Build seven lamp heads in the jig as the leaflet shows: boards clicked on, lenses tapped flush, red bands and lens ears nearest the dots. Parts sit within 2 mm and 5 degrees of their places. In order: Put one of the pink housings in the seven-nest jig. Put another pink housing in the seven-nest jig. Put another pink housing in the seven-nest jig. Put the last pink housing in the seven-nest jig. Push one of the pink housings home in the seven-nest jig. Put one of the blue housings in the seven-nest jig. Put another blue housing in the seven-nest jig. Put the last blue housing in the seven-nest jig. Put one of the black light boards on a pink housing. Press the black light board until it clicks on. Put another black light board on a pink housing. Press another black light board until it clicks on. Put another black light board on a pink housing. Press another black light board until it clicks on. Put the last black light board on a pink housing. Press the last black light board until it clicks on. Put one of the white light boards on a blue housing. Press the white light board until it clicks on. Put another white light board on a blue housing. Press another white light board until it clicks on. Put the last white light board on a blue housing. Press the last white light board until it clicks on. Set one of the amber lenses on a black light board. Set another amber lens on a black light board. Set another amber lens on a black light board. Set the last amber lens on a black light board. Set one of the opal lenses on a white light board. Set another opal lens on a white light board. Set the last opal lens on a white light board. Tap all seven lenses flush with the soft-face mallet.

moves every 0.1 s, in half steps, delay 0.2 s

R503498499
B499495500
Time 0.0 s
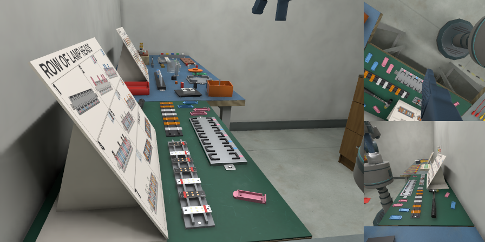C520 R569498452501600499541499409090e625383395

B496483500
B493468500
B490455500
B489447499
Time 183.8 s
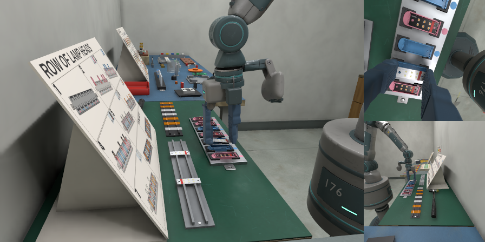C520 R533571403512599501598488514046e589435407

hold
hold
hold
hold
R500498498
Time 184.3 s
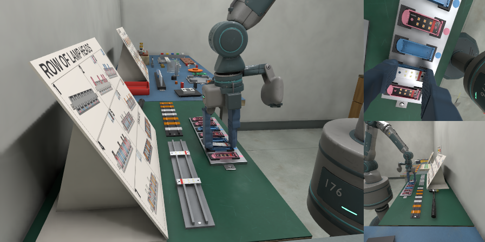C520 R533573404512599501598488514046e587436406

hold
R502498498
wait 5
R504498500500500500503
hold
R502490500
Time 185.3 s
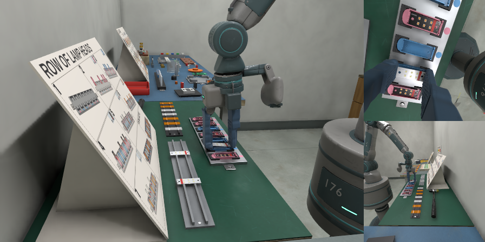C520 R533573403512599501598488514046e587436406

R502474498
R502470498
hold
hold
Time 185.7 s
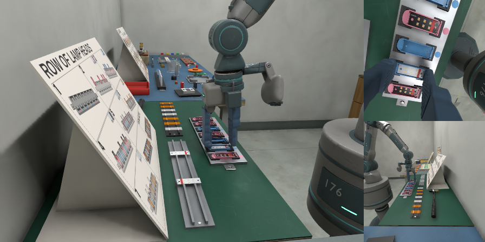C520 R533571403512599501598488514049e589436406

R500498500
hold
R495498506504500504500
R485498513509500511500
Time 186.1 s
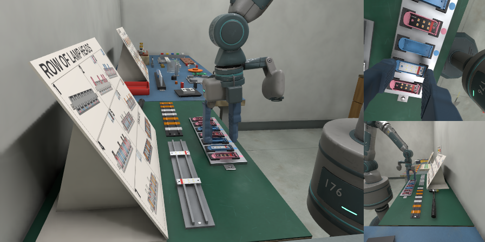C520 R533569403512599501598488514049e590435406

R474498522514498517500
R465498529518498522500
R469500523514498518500
R484500512509498511500
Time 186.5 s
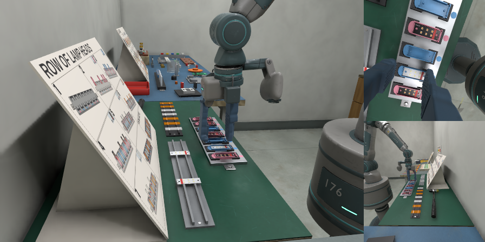C520 R529569407504600508599495514049e591434406

R497504504
R502510500
R502512500
R502510500
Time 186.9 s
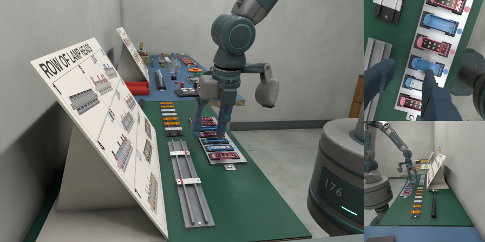C520 R525570409497599514599501514049e591434405

R502506500
hold
R502500498
R503498496
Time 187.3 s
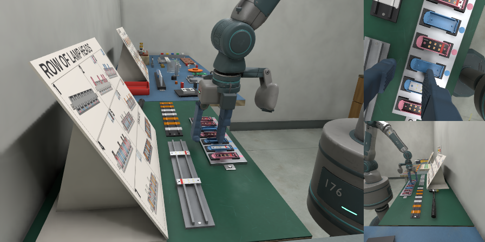C520 R525572409497599514599501515049e589436405

R503498494
R503498494
hold
R502498498
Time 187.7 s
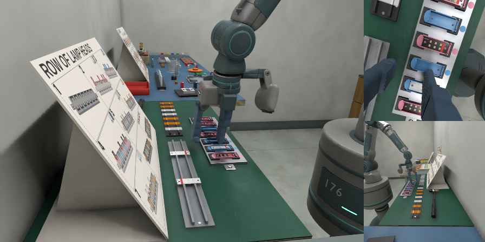C520 R525572409497599514599501515049e589436405

hold
R502498500
R502494502
R502486502
R509482495497500495500
R524484486490502488500
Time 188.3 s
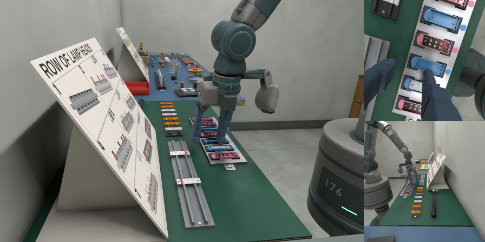C520 R526572409497599514599501515049e589435405

R534488477485502481500
R536488475483500479500
R529492479486500484500
R515494490493500491500
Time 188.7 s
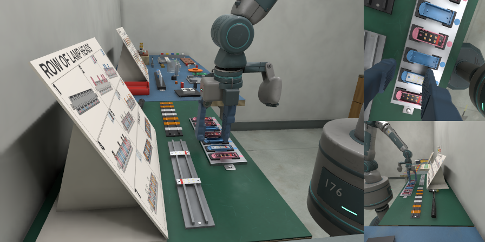C520 R530569405506600506599493514049e590435406

hold
R502498498
hold
hold
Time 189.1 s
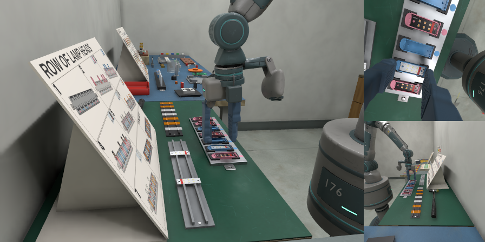C520 R533569403512599502598488514049e590435406

R489498509505500507500
R478498518511500515500
R469498525516500520500
R467500526518498522500
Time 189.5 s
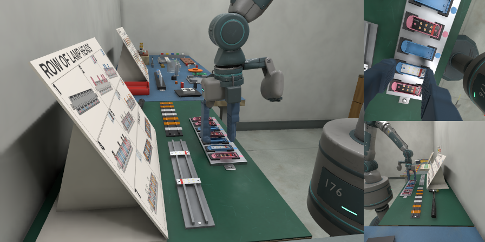C520 R531569405509599504599490514049e590435406

R475500519512498516500
R491502507
R500506502
R502512500
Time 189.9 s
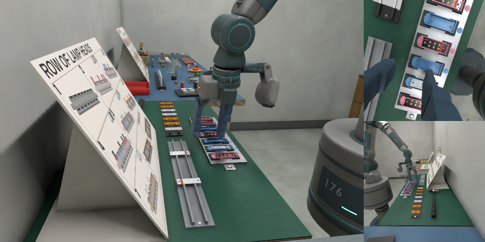C520 R525569409497599513599501515049e591434406

R502512500
R502508498
R504504499
hold
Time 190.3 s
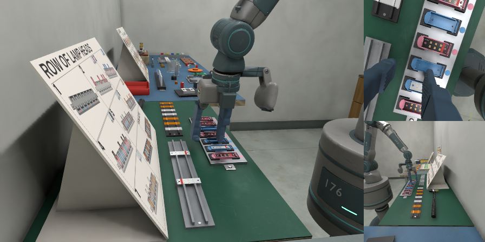C520 R525572409497599513599501515049e589435405

R502500498
R501498496
R503498494
R503498494
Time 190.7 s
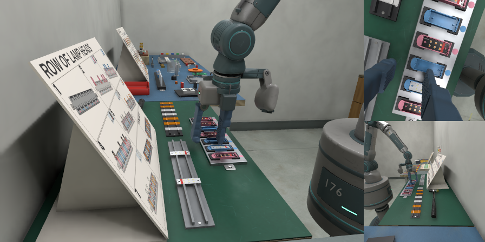C520 R525573409497599513599501515049e589436405

hold
hold
R502498502
R502496502
R502490502
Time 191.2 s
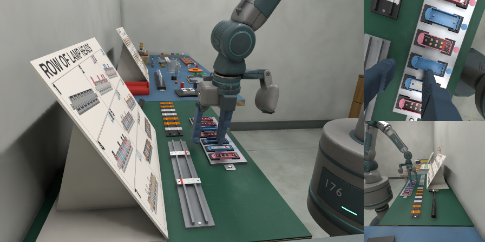C520 R525573408497599513599501515049e589436405

R504484499500500498500
R518482491495500491500
R529486482488502484500
R538488477483502481500
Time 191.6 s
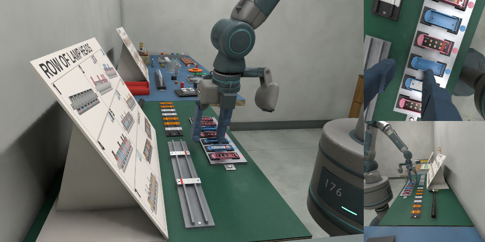C520 R526571408498599513599500514049e589435405

R535490476482500481500
R524492485489500489500
R509496493
hold
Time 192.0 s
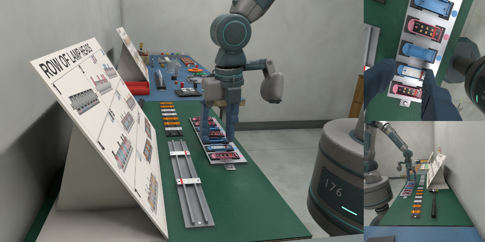C520 R532569404509599503598490514049e591435406

hold
R491498509505500507500
R478498518511500513500
R467500525516498518500
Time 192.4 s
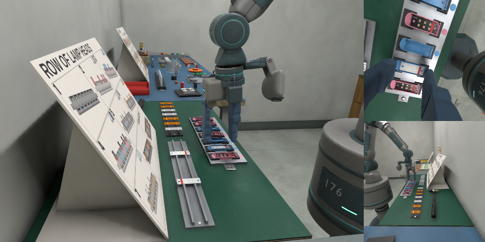C520 R533569403512599502598488514049e590435406

R465500526518498520500
R476500517512498516500
R491500507
R500504502
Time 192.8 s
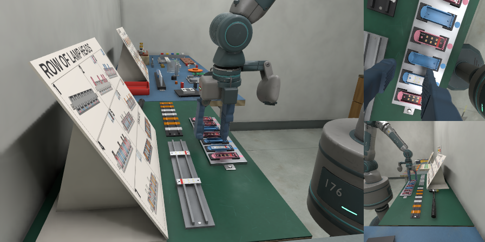C520 R526569409499599513599499515049e591435405

R502510500
R502510500
R502508500
R502504500
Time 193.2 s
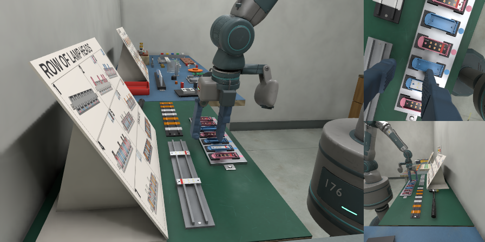C520 R525571409497599513599501515049e589435405

R502502498
R503500496
hold
R503498496
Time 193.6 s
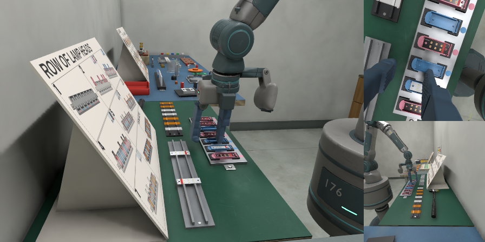C520 R525572409497599513599501515049e589436405

R503498494
hold
hold
hold
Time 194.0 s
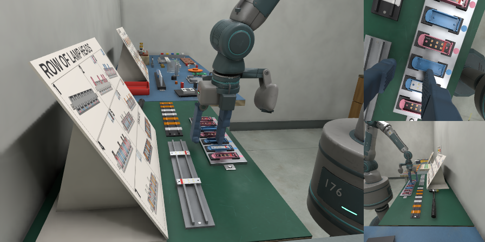C520 R525572408497599513599501515049e589436405

R502496502
R502488502
R504482501
R518484491493502493500
R531488481486502484500
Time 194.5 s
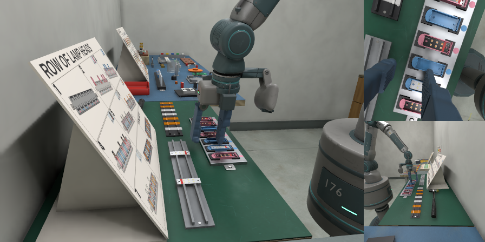C520 R525572408497599513599501515049e589435405

R538490477485502480500
R537490477485500480500
R524494485490500487500
hold
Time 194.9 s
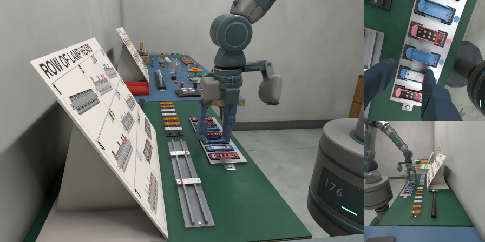C520 R530569405507600506599493514049e590435406

R502498498
hold
R500498500500500502500
R491498509505500509500
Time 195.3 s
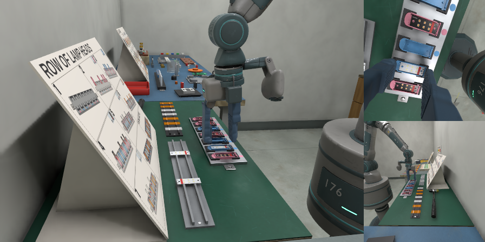C520 R533569403512599502598487514049e590435406

R478498518511500515500
R469498525516498520500
R465500526516498520500
R475500519512498514500
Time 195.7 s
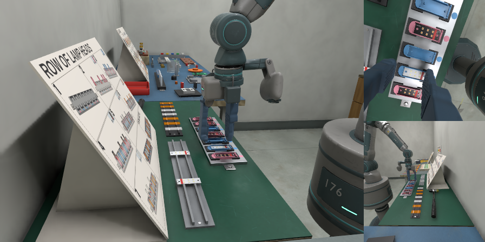C520 R530569406506600506599494514049e591435406

R491502509
R500506502502500502500
R504510499
R504510499
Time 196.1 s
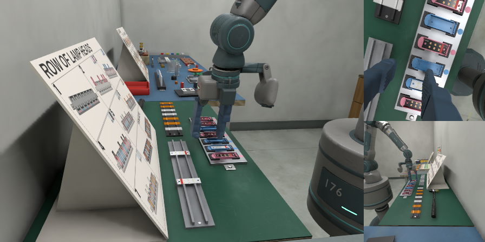C520 R525570409498599513599500515049e591435406

R502508500
R502504500
R502502500
R503500496
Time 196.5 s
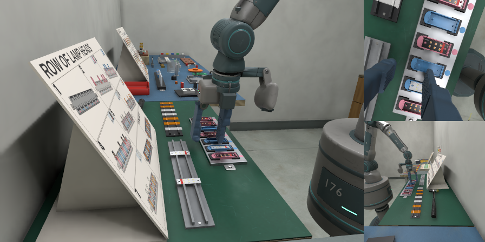C520 R525572409497599513599501515049e589435405

hold
R503498494
hold
R503498496
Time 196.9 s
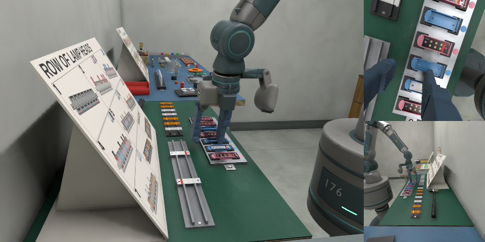C520 R525572409497599513599501515049e589436405

hold
R502496500
R502496502
R502490502
R504484499
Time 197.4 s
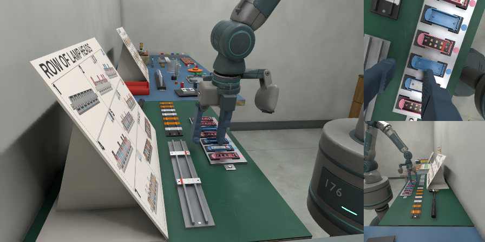C520 R525572408497599513599501515049e589436405

R518482491493500493500
R531486481488502484500
R536490477485502480500
R536492475485502480500
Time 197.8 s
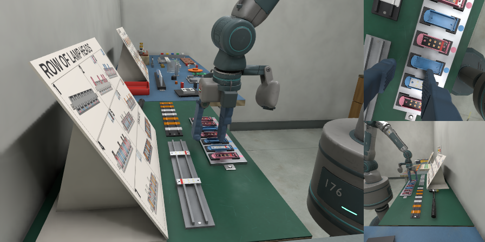C520 R527570407501599510599498515049e591435406

R524492485488500486500
R509494493494500495500
hold
hold
